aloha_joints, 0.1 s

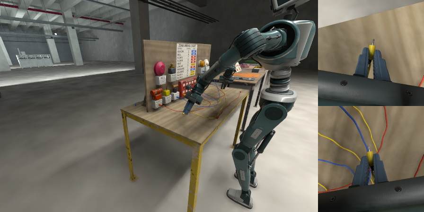R joints 76 29 -112 118 -129 96 -19, 363 -161 100, 26 -38 -88, -88 -47 -6, 11. L joints 77 83 -115 110 -142 64 -68, 361 515 87, 22 46 -86, 88 -47 -2, 11. Torso joints 489. Base. Camera -8 1164 420, 62 -69 -37, -75 -66 -2
[1.338, 1.451, -2.013, 1.922, -2.472, 1.111, -1.179, 0.10, 1.327, 0.504, -1.962, 2.061, -2.244, 1.675, -0.340, 0.10, 0.489, 0.000, 0.000, 0.000]

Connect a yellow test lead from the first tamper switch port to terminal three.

[1.361, 1.354, -1.972, 1.876, -2.441, 1.107, -1.306, 0.00, 1.400, 0.475, -1.935, 1.987, -2.237, 1.595, -0.535, 0.00, 0.489, 0.000, 0.000, 0.000]
